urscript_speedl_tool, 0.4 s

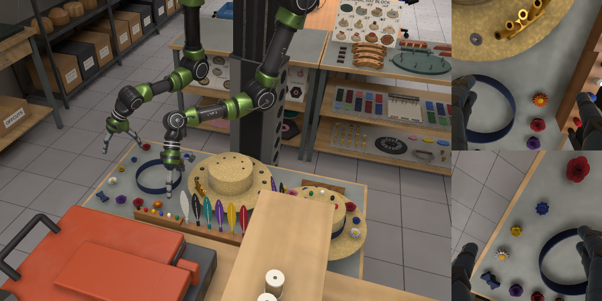R -442 975 1246, 0 100 0, 94 0 34, 126, tips 0 -75 146, 12 74 147, -12 74 147. L -200 975 1038, 0 100 0, -18 0 -98, 126, tips 0 75 145, 12 -74 147, -12 -74 147. Base. Camera 1086, -1 62 78, 100 1 0

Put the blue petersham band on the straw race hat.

speedl(in_tool([0.001, 0.000, 0.057, 0.00, 0.00, 0.00]), a=5) # right
rq_move(0) # right
set_thumb([0.000, 0.000, 0.000]) # right
set_index([0.000, 0.000, 0.000]) # right
set_middle([0.000, 0.000, 0.000]) # right
speedl(in_tool([-0.001, -0.002, 0.059, 0.00, 0.00, 0.00]), a=5) # left
rq_move(0) # left
set_thumb([0.000, 0.000, 0.000]) # left
set_index([0.000, 0.000, 0.000]) # left
set_middle([0.000, 0.000, 0.000]) # left
set_base([0.000, 0.000, 0.000])
